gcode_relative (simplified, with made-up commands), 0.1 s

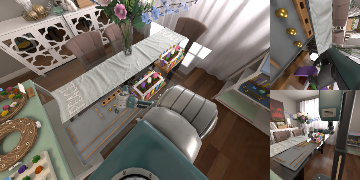R 353 -276 110, -21 -68 -70, 97 -9 -20, 17, tips 16 24 125, 15 68 125, 7 45 63, -10 42 56, -22 41 51. Base. Head -46 60. Camera 98 -51 755, 34 -36 -87, -72 -69 0

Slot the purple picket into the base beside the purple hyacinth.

G91 G1 X1.0 Y-6.2 Z1.7 A3.8 B-0.1 C-0.8 S1.9
